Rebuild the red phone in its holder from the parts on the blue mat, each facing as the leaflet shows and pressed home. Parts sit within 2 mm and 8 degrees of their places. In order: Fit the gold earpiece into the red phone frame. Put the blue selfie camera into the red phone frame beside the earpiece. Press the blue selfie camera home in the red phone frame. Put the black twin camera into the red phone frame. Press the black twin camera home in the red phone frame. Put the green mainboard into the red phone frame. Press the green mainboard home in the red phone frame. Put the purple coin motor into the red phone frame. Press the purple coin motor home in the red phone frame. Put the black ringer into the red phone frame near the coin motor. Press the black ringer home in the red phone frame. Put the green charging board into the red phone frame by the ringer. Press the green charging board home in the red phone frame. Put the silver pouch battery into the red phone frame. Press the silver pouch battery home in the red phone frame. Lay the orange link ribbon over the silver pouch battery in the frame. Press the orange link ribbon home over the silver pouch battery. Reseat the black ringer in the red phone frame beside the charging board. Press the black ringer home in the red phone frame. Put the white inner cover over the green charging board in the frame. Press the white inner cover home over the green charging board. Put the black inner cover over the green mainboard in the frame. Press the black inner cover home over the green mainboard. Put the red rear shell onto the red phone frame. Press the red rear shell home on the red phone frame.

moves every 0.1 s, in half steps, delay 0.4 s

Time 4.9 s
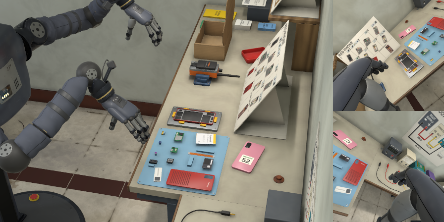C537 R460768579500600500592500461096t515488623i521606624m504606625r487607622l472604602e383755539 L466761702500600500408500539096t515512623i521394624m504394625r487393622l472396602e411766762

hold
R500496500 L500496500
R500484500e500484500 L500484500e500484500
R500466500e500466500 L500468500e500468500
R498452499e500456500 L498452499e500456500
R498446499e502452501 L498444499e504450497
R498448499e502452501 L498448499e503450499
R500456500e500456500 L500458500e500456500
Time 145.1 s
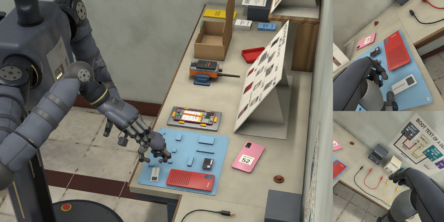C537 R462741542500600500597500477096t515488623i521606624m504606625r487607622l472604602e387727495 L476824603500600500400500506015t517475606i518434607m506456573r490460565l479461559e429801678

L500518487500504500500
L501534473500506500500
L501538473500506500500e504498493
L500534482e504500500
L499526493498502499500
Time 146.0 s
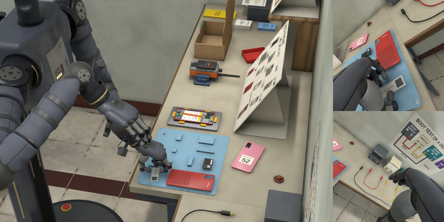C537 R462742542500600500597500477096t515488623i521606624m504606625r487607622l472604602e387727495 L476832597500600500401500510016t517475606i517431607m506457574r490460566l479461560e429801677

hold
Lt500495500i500504500
hold
Li500504500
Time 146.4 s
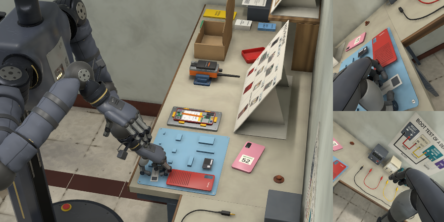C537 R462741542500600500597500477096t515488623i521606624m504606625r487607622l472604602e388727495 L476834597500600500401500511016t517475606i517431607m506457574r490460566l479461560e429801677

Li500504500
Lt500503500i500501500
Lt500501499i500502499m500500498r500500498l500500498
Lm500500497r500500497
Lt500498500i500502500m500500497r500500497l501500497
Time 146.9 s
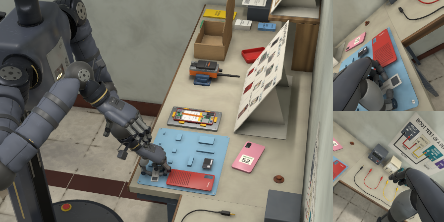C537 R462741542500600500597500477096t515488623i521606624m504606625r487607622l472604602e388727495 L476834597500600499401500511010t517470606i518435608m506457574r490460566l479461560e429801677

Li500502500m500500497r500500497
Lm500500497r500499498l501499498
Lt500498499i500503499r500499498
L500494500l500499499
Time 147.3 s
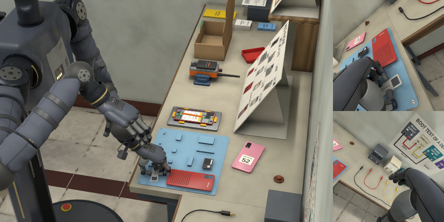C537 R462741542500600500597500477096t515488623i521606624m504606625r487607622l472604602e387727495 L476834597500600500401500511010t517472606i518436607m506457571r490460564l479461558e429801677

L500482500
L502470508
L507470522500502500500
L511474542500504500500
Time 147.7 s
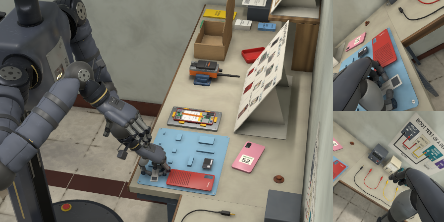C537 R462741542500600500597500477096t515488623i521606624m504606625r487607622l472604602e387727495 L476834597500600500401500511009t517471606i518437608m506457569r490459561l479460556e429801677

L519478567500504500500
L524482587502504501500
L526488600502504501500e509492593
L528490605500506500500
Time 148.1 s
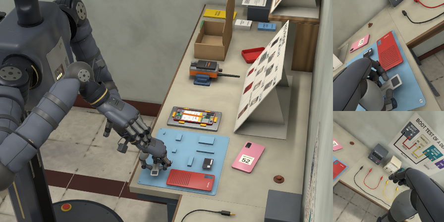C537 R462742542500600500597500477096t515488623i521606624m504606625r487607622l472604602e387727495 L478828602500600499401500512009t517470606i518437608m506457568r490459561l479459555e430801680

L528494605
L528496605500504500500
L529498604500506500500
L530500605e494460601
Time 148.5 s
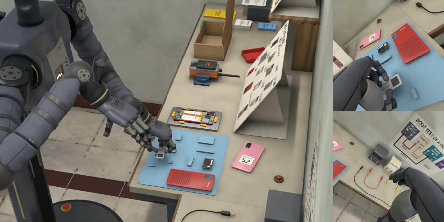C537 R463741542500600500597500477096t515488623i521606624m504606625r487607622l472604602e387727495 L483825622500600500401500516009t517470606i518437608m506457568r490459561l479459555e431799699

L529502606500504500500e492452600
L529504606500504500500e487446597
L526506604500504500500
L524508595500504500500
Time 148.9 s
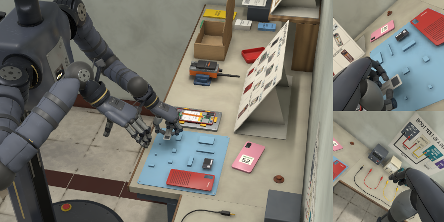C537 R462741542500600500597500477096t515488623i521606624m504606625r487607622l472604602e387727495 L489824645500600500402500519009t517470606i518437608m506457568r490459561l479459555e430793721

L521510579500504500500
L516512559500504500500
L511514535
L506512519500502500500
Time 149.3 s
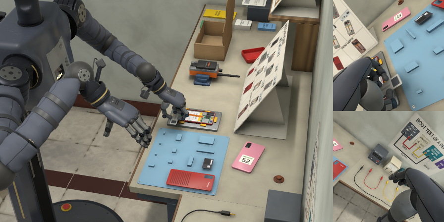C537 R462741542500600500597500477096t515488623i521606624m504606625r487607622l472604602e387727495 L495825667500600500403500522009t517470606i518437608m506457568r490459561l479459555e427781740

hold
hold
hold
hold
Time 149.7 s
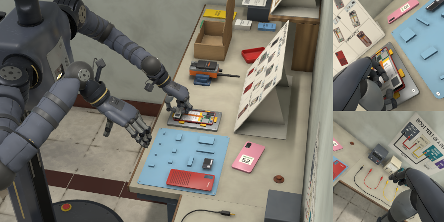C537 R462741542500600500597500477096t515488623i521606624m504606625r487607622l472604602e387727495 L498828676500600499403500525009t517470606i518437608m506457568r490459561l479459555e425775746

L501504498505500498500
L501510498508500498500
L501510498
L500506500
hold
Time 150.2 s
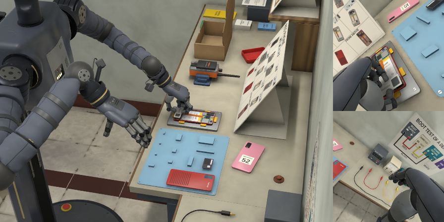C537 R462741542500600500597500477096t515488623i521606624m504606625r487607622l472604602e387727495 L498828676501600501403500525009t517470606i518437608m506457568r490459561l479459555e425776746

hold
hold
Lt500499500i500501500
Lt501500500i500501500
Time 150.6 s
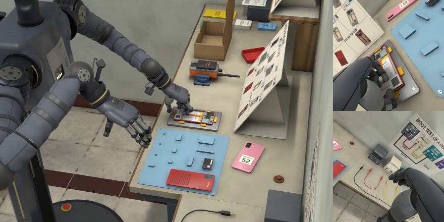C537 R462741542500600500597500477096t515488623i521606624m504606625r487607622l472604602e388727495 L498830676501600503403500525009t517470606i518437608m506457568r490459561l479459555e425777745

Lt500502500i500498500
Lt500503500i500497500
Lt500503501i500497500
Lt500502500i500497500m500500502r500500502l500500501
Lm500500503l500500502
Lm500500503r500500502
L500496500m500500503r500500502
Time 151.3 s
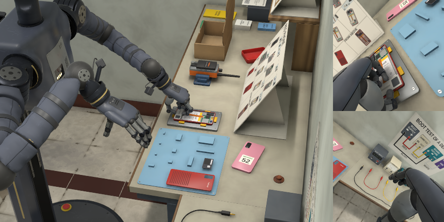C537 R462741542500600500597500477096t515488623i521606624m504606625r487607622l472604602e387727495 L498830676501600503403500525013t517473607i518434608m506457568r490459561l479459555e425777745

L500490500r500500502l500501501
L500488500m500500502r500500502
L500492500l500500501
Ll500500501
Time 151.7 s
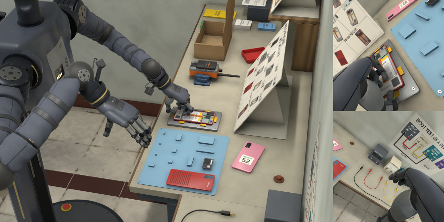C537 R462741542500600500597500477096t515488623i521606624m504606625r487607622l472604602e387727495 L498830676501600503403500525015t517474606i518432608m506457572r490459563l478459557e425777745

hold
hold
L499500502t500495500i500505500l501501501
hold
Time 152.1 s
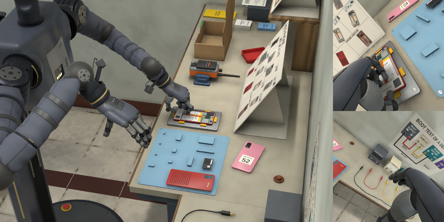C537 R462741542500600500597500477096t515488623i521606624m504606625r487607622l472604602e387727495 L498828676501600503403500525015t517474606i518432608m506457574r490459565l478460558e425776745

L499500502497500501500i500505500
L501502503t500498500i501505500
L500502504i501505500
L500502504499500502500t500498500i501505500
L501502503497500501500t500497500i500504500
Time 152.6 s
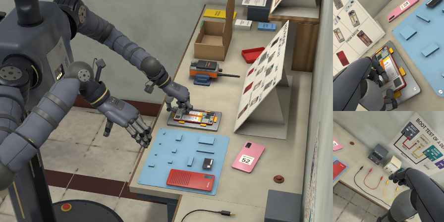C537 R462741542500600500597500477096t515488623i521606624m504606625r487607622l472604602e387727495 L498828676501600502403500525008t518470606i518437608m506457574r490459565l479461560e425776746

L501502503t500496500
L499502502
L500504500t500497500
L500506500t500501499i500502499
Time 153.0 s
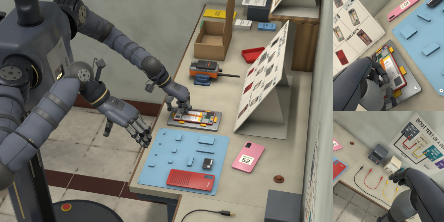C537 R462741542500600500597500477096t515488623i521606624m504606625r487607622l472604602e387727495 L498829677500600501403500525002t517466607i519443608m506457574r490459566l479461560e425775747

L498510499t500500499i500503499m500500498r500500498l500499498
L498516499t500501500i500501500m500500501r500500501l500499500
L497522501t500498499i500501499m500500499r500500499l500500499
L496530500m500500498r500500498l500500498
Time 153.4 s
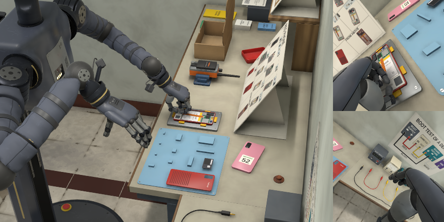C537 R462741542500600500597500477096t515488623i521606624m504606625r487607622l472604602e387727495 L498829677500600501403500525000t517464606i519444608m506457574r490459566l479461560e424775747

L496536500m500500497r500500497
L495536502i500500502m500500497r500500497l500500498
hold
hold
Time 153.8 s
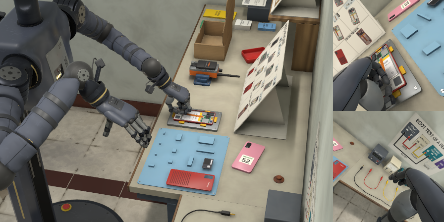C537 R462741542500600500597500477096t515488623i521606624m504606625r487607622l472604602e387727495 L499830677502600500403502525000t517463604i519446605m506457572r490459564l479461558e424776746

L492520502502500505500t500502503i499497504
L492508502t500508505i498491505m500500501r500500502l501500501
L493496501t499514504i497484504m500500502r500500503l500500502
L496486498t499515503i497482504m500501503r500499503
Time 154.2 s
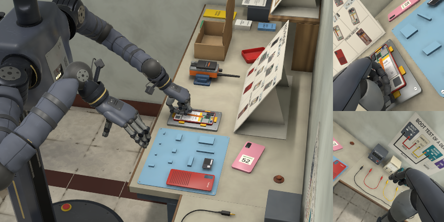C537 R462741542500600500597500477096t515488623i521606624m504606625r487607622l472604602e387727495 L499831677503600500403503525000t517462602i520447603m506457570r490459561l478461556e424776746

L507476483t500514502i498486501m500500502r500500502l500500502
L514472465t500506500i499494500m500499503r500500502
L524476438t500501500i500499500
L532482419i500501500l500500501e550540431
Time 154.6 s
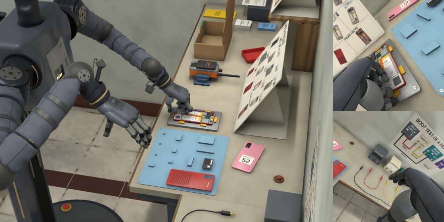C537 R462742542500600500597500477096t515488623i521606624m504606625r487607622l472604602e387727495 L498830677500600500403500525014t517473606i517432608m506457572r490459564l478461558e424776746

L537488409e557540419
L538492407i500501500
L536494406
L536494406
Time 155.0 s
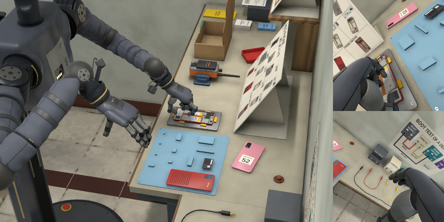C537 R462741542500600500597500477096t515488623i521606624m504606625r487607622l472604602e388727495 L504824662500600500403500525022t517478607i517427608m506456574r490459566l478461559e432782736

L536498406
L536500406
L536502406
L537504409
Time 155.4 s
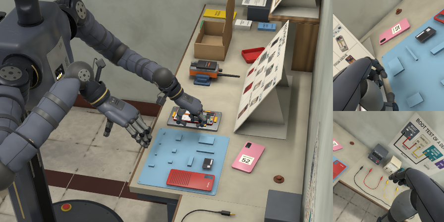C537 R462741542500600500597500477096t515488623i521606624m504606625r487607622l472604602e388727495 L511823644500600501403500525021t517478607i517428608m506456574r490459566l478461560e443789717

L532508419
L526510434
L517512455
L511510472
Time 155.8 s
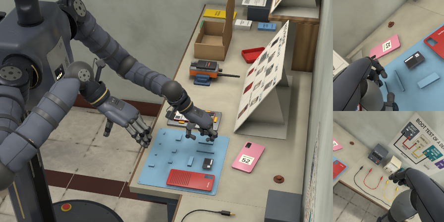C537 R463741542500600500597500477096t515488623i521606624m504606625r487607622l472604602e388727495 L520824622500600501403500525021t517478607i517428608m506456574r490459566l478461560e451790697

L504508488
hold
hold
L497508485
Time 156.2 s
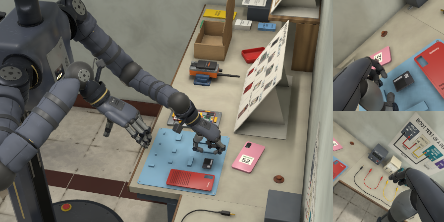C537 R463741542500600500597500477096t515488623i521606624m504606625r487607622l472604602e387727495 L523826613500600501403500525021t517478607i517428608m506456574r490459566l478461560e454788686

L494514469e502498479
L494518472
L497520485
L498522495
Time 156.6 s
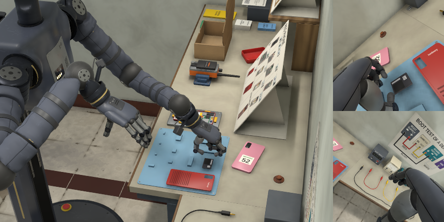C537 R462741542500600500597500477096t515488623i521606624m504606625r487607622l472604602e387727495 L523827612500600500403500525021t517478607i517428608m506456574r490459566l478461560e454788685

L498516499
L499510502
hold
hold
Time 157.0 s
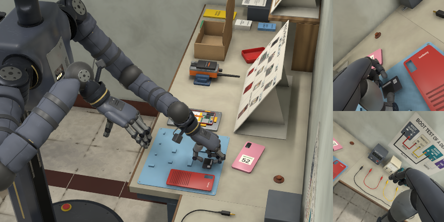C537 R462742542500600500597500477096t515488623i521606624m504606625r487607622l472604602e387727495 L522831607500600500403500525021t517478607i517428608m506456574r490459566l478461560e454788681

hold
L500498500
L501498498
hold
hold
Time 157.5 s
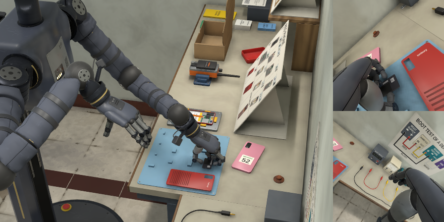C537 R462741542500600500597500477096t515488623i521606624m504606625r487607622l472604602e387727495 L522832608500600500403500525021t517478607i517428608m506456574r490459566l478461560e454789681

hold
Lt501496500i501505500
hold
Li501505500
Lt500498500i500505500
Lt500501499i500501499
Lt500500499i500501499m500500497r500500498l501500498
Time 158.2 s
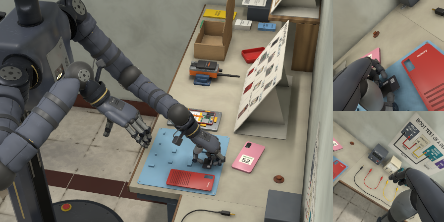C537 R462741542500600500597500477096t515488623i521606624m504606625r487607622l472604602e387727495 L522832607500600500403500525016t517475607i517432608m506456574r490459566l478461560e454789681

Lt500498499i500503499r500500497
Lm500500497l501500497
Lm500500497r500500497
hold
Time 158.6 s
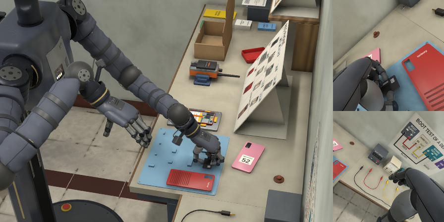C537 R462741542500600500597500477096t515488623i521606624m504606625r487607622l472604602e387727495 L522832607500600500403500525015t517475606i517434607m506456574r490459566l478461560e454789681

Lm500500498l500499498
L500496500
L500490500
L501482507
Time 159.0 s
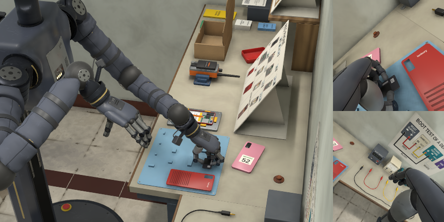C537 R462741542500600500597500477096t515488623i521606624m504606625r487607622l472604602e387727495 L522832607500600500403500525015t517474607i517434608m507456570r490459562l479461556e454789681

L499476520
L500474538
L501478562
L502482581
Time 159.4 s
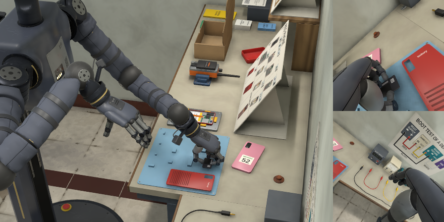C537 R463742542500600500597500477096t515488623i521606624m504606625r487607622l472604602e387727495 L522831607500600500403500525015t517474607i517434608m507456569r491459561l479460555e454788682

L502488590
L502492594e487494584
L499494595e486490586
L501496596
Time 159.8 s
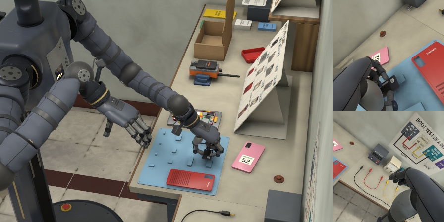C537 R462741542500600500597500477096t515488623i521606624m504606625r487607622l472604602e387727495 L522825620500600500403500525015t517474607i517434608m507456569r491459561l479460555e453789692

L501502596
L502504594
L502506594500502500500
L502508585
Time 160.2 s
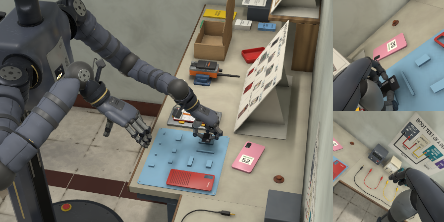C537 R462742542500600500597500477096t515488623i521606624m504606625r487607622l472604602e387727495 L523824638501600500403500525015t517474607i517434608m507456569r491459561l479460555e450787710

L502512569
L501512548
L500514530
L501510514
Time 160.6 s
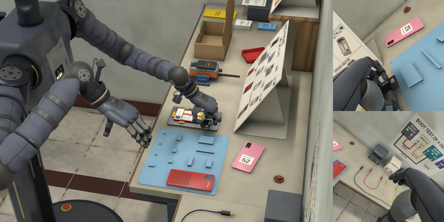C537 R462741542500600500597500477096t515488623i521606624m504606625r487607622l472604602e387727495 L523825658501600500403500526015t517474607i517434608m507456569r491459561l479460555e444784725

L500506504
hold
hold
L498506499
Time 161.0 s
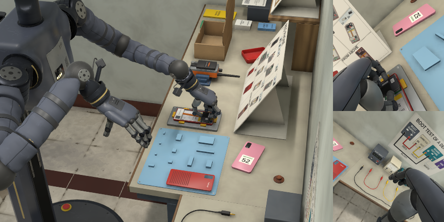C537 R462741542500600500597500477096t515488623i521606624m504606625r487607622l472604602e388727495 L523828667500600500403500526015t517474607i517434608m507456569r491459561l479460555e442782730

L498510499499498502500
L500510500
L500506500
hold
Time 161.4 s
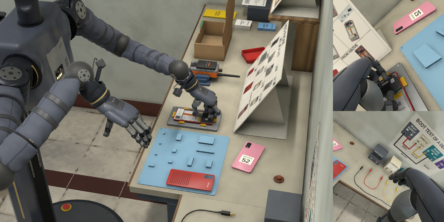C537 R462741542500600500597500477096t515488623i521606624m504606625r487607622l472604602e388727495 L524828667500600500403500526015t517474607i517434608m507456569r491459561l479460555e442782730

hold
hold
L500500500
L500500500501500498500
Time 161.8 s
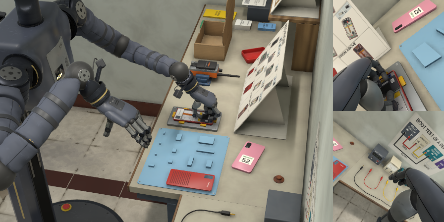C537 R463741542500600500597500477096t515488623i521606624m504606625r487607622l472604602e388727495 L523830667500600500403500525014t517474607i517434608m507456569r491459561l479460555e441783729

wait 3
Li500502499
Lt500499500i500501500
Lt500502500i500498500
Lt500503500i500497500
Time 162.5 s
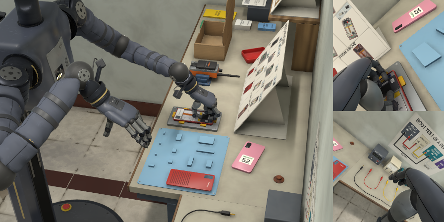C537 R462741542500600500597500477096t515488623i521606624m504606625r487607622l472604602e388727495 L523830667500600500403500525014t517474607i517434608m507456569r491459561l479460555e441783729

Lt500503500
Lt500501500i500497500m500500501r500500501l500500501
L500496500m500500503r500500502l500500502
L500488500
L500486500m500500503r500500502l500501502
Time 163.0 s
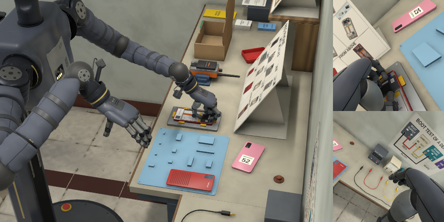C537 R462741542500600500597500477096t515488623i521606624m504606625r487607622l472604602e388727495 L523830667500600500403500525019t517477607i517431608m507456569r491459561l479460555e441783729

L500492500i500501500m500500502r500500502l500501502
Lm500500502l500501502
Lr499500502
hold
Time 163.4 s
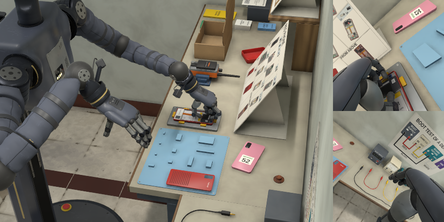C537 R462741542500600500597500477096t515488623i521606624m504606625r487607622l472604602e388727495 L523828667500600500403500525019t517477607i517429608m507456572r491459563l479460557e441782730

Lt501491500i501509500m500500501l500500501
L501500503t500492500i500503499
Lt500498499i500502499m500500498r500500498l501500499
L501500503t500498500i500505500m499500500r501500500l501500500
L501502503t500494500i500504501m500500501
